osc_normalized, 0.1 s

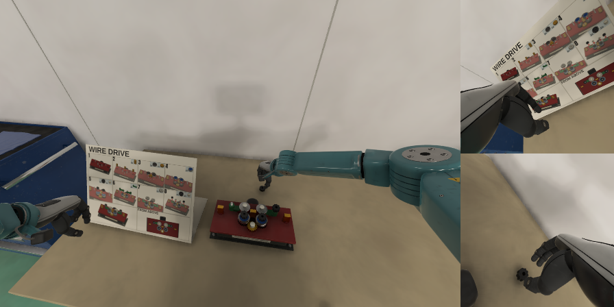R 606 -210 61, 0 0 -100, 100 9 0, 34, tips 15 22 124, 24 71 125, 6 71 125. L 411 371 164, 0 0 -100, -100 1 0, 9, tips 15 -29 125, 15 -64 125, 6 -44 74. Base. Camera 132 -9 598, 79 -9 -61, -11 -99 0

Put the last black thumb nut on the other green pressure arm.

[0.001, 0.004, -0.018, 0.000, 0.000, 0.000, 0.29, 0.000, 0.000, 0.000, 0.000, 0.000, 0.000, 0.000, 0.000, 0.000, 0.000, 0.000, 0.000, 0.000, 0.000, 0.000, 0.80, 0.000, 0.000, 0.000, 0.000, 0.000, 0.000, 0.000, 0.000, 0.000, 0.000, 0.000, 0.000]
